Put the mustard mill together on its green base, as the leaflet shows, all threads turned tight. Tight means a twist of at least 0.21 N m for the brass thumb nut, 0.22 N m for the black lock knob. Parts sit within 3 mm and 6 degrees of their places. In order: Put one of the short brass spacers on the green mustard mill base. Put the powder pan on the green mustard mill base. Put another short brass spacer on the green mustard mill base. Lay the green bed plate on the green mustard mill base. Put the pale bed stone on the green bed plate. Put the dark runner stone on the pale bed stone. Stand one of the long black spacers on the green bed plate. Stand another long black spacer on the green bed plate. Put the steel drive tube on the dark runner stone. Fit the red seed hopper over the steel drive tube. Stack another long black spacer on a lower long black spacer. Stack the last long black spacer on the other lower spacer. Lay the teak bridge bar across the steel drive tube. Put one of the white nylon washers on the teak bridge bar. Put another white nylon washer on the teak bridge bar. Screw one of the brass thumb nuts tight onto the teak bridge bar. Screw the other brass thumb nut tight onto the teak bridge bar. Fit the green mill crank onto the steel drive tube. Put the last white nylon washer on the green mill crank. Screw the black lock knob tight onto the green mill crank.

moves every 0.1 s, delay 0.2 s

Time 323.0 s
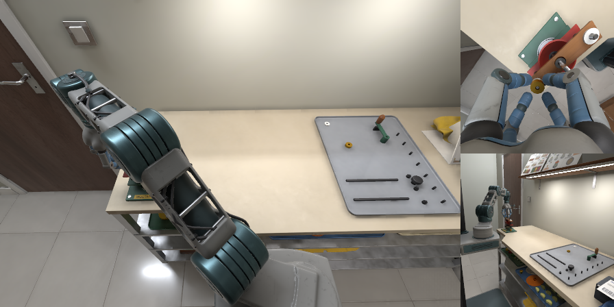C551 R411639359500600500512500401033t500474657i526500657m500526657r474500657e464568311 E497552

R501500500500481501500
R500499500500483500500
R500500500500483500500
R500500501500482500500e504497505
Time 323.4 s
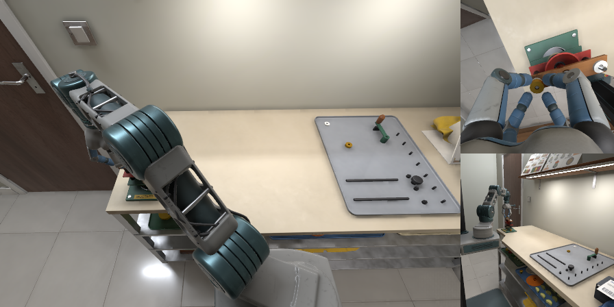C551 R411640359500600500552500415033t500474657i526500657m500526657r474500657e465566312 E497552

R500500500500486500500e507496509
hold
hold
R500499499
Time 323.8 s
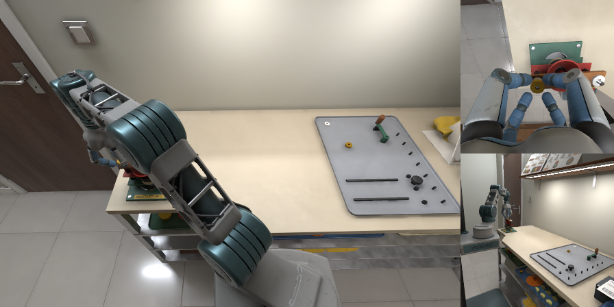C551 R411640359500600500570500428033t500474657i526500657m500526657r474500657e466565314 E497552

R501499500500500500500
hold
hold
R500503500t500504500i496500500m500496500r504500500
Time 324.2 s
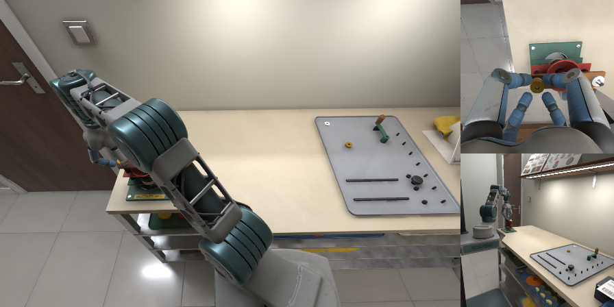C551 R411639359500600500570500428033t500474657i526500657m500526657r474500657e467565314 E497552

R500505500500504500500
R500504500500523500500i496500500r504500500
R500501500500544500500t500499500i499500500m500501500r501500500
R500500500500554500500t500503499i495500498m500495498r505500498
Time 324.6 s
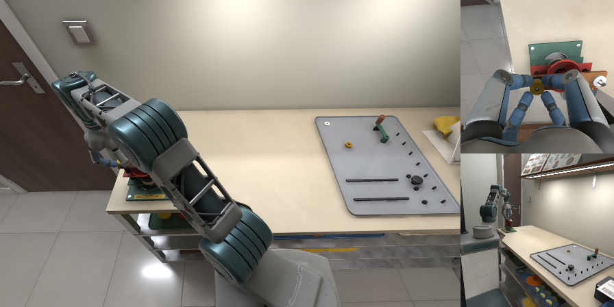C551 R411641359500600500565500424027t500477657i523500657m500523657r477500657e467565314 E497552

R500500500500555500500t500507497i489500495m500489495r511500495
R500500500500555500500t500510496i485500493m500485493r515500493
R500500500500556500500
R500499500500556500500
